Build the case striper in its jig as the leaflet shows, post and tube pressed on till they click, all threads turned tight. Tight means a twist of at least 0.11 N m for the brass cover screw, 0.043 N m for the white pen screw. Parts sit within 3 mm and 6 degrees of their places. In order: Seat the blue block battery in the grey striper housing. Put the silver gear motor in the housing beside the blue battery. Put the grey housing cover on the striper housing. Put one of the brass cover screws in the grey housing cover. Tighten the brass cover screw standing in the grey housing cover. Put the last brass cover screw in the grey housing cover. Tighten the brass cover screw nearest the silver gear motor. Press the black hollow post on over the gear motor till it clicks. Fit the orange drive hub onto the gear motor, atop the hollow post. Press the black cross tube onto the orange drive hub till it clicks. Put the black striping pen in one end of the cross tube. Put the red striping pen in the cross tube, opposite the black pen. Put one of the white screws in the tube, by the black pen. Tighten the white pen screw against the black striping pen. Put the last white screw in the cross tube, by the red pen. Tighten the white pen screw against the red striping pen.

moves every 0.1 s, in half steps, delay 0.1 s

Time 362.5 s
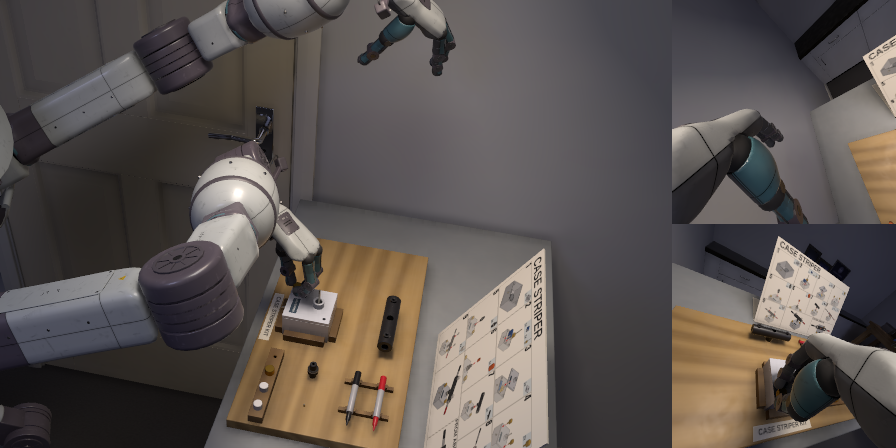C538 R502765539502600500569499428007t522543653i534571654m509571655e469686446 L545668590479593530403485479119t521514652i530370654m506370654e440674591

R500502500496556501500
R500502500498528502500
hold
hold
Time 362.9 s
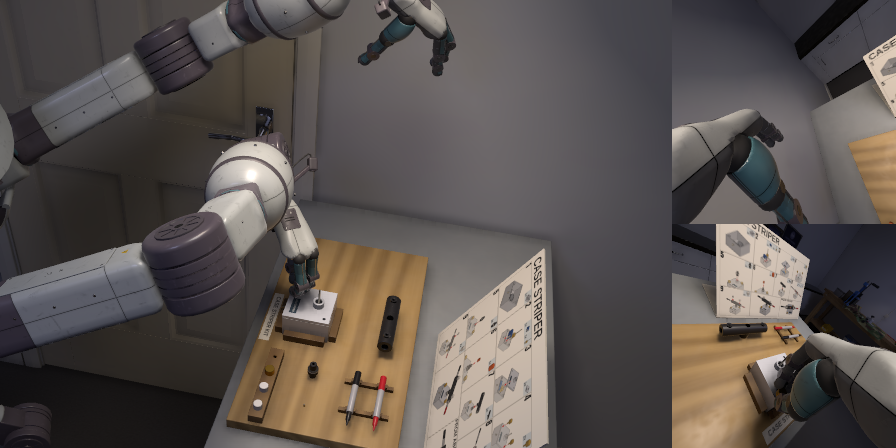C538 R502765539501600498541498409007t522543653i534571655m509571655e468683458 L545668590479593530403485479119t521514652i530370654m506370654e440674591

hold
R500500498500494500500t500506498i500497499m500498499
R500500498500486500500t500501500i500499500m500499500
R500498498500470500500t500499500i500501500m500501500
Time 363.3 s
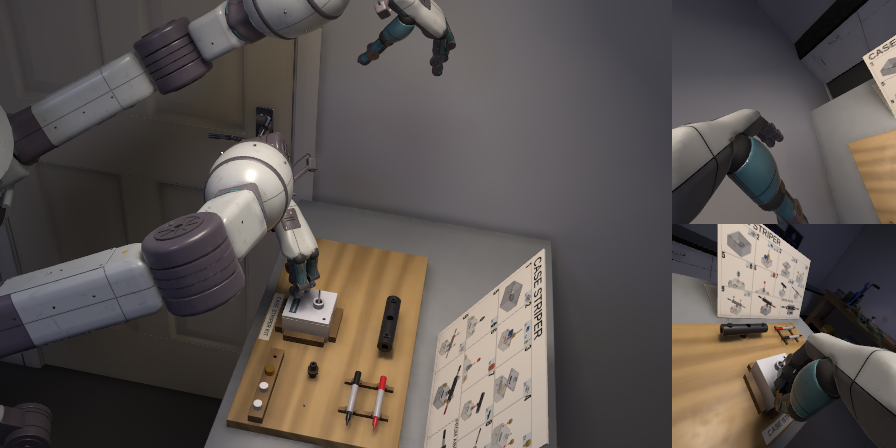C538 R502765539501600498544498410008t522543653i534571655m509571655e468683458 L545668590479593530403485479119t521514652i530370654m506370654e440674591

R500494498500450500500e495484462
R500496498500424500500t500499500i500501500m500502500e491478435
R500496498500404500500i500501500
R499498496500394500500t500496500i500504500m500505500e488490388
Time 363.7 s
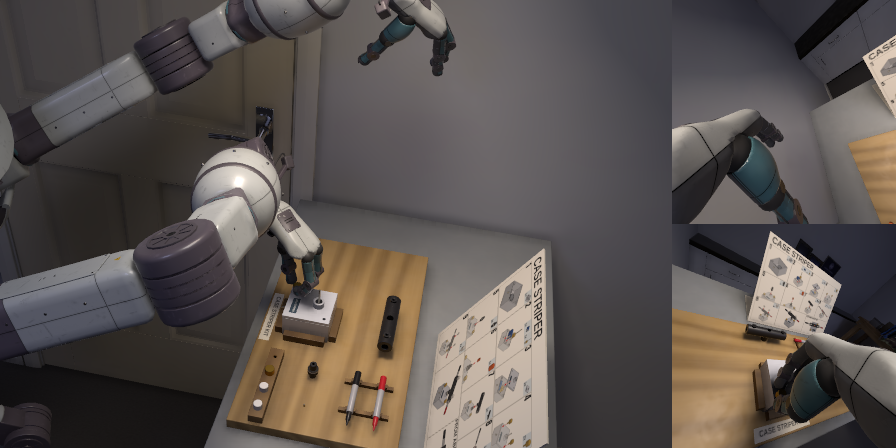C538 R502764539502600498576497435011t522541654i534573655m509573655e467680451 L545668590479593530403485479119t521514652i530370654m506370654e440674591

R499498496502390500500
R499500496502388500500t500498500e483516369
R500502498504390501500
R500500498504396501500t500501500e481538381
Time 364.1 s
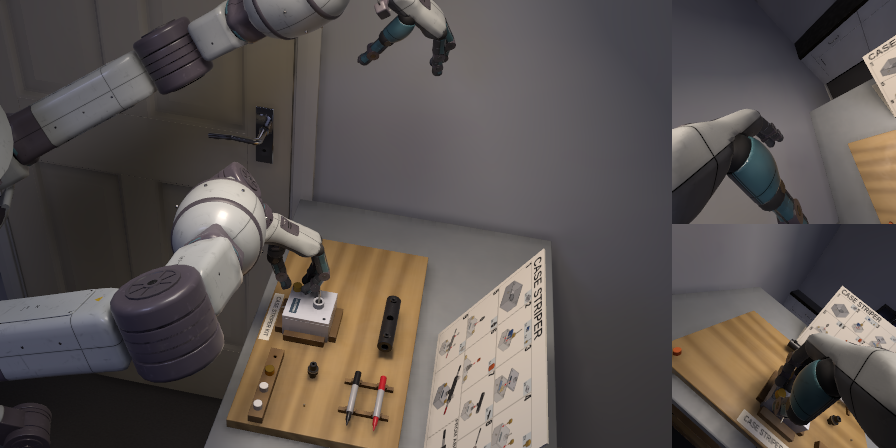C538 R502764538503600499600497507019t522538654i534576655m509577655e464680428 L545668590479593530403485479119t521514652i530370654m506370654e440674591

R501500496504402501500e479532403
R501500496504412501500i499500500e480520429
R502500498504424501500
R502498500504432503500
